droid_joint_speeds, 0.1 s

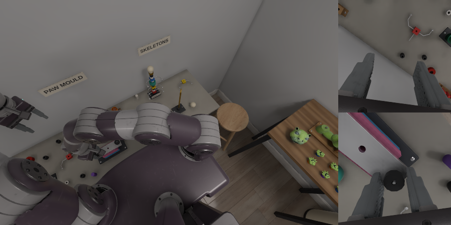R joints -56 62 25 58 -1 34 1, 331 216 77, 1 0 -100, -82 57 0, 35. L joints 15 27 6 97 1 49 13, 466 299 338, 1 -1 -100, -48 88 -1, 58. Torso joints 833. Base. Camera -4 -30 888, 37 -24 -90, -53 -85 0

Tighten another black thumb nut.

[-0.02, -0.05, 0.03, 0.05, -0.03, -0.05, -1.96, 0.63, 0.00, 0.00, 0.00, 0.00, 0.00, 0.00, 0.00, 0.38, 0.000, 0.000, 0.000, 0.00]
